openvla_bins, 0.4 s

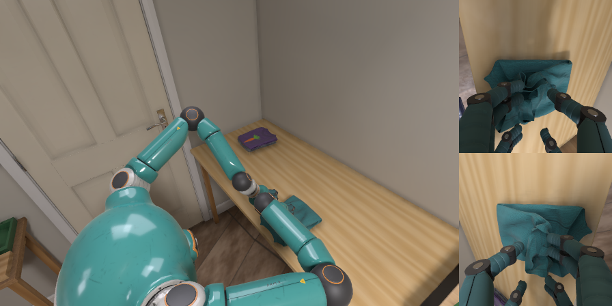R 226 269 962, 47 45 76, -66 75 -3, 34, tips 0 -26 145, 12 25 146, -12 25 147. L 179 225 1029, 57 51 64, 66 -75 2, 34, tips 0 26 145, 12 -25 146, -12 -25 147. Base. Camera 1654, -12 -80 -59

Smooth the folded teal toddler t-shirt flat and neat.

127 119 121 110 113 152 69 128 128 128 128 128 128 128 128 128 127 118 122 109 114 151 69 128 128 128 128 128 128 128 128 128 128 128 128
